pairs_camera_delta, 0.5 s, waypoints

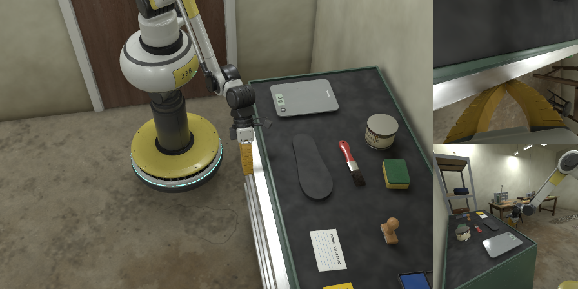R 104 95 1649, 11 95 30, 7 30 -95, 0. Camera 2082, -6 -68 -74

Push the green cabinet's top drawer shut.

position x=+18 y=-2 z=+0 rotation rx=+0.0 ry=+0.1 rz=+0.0
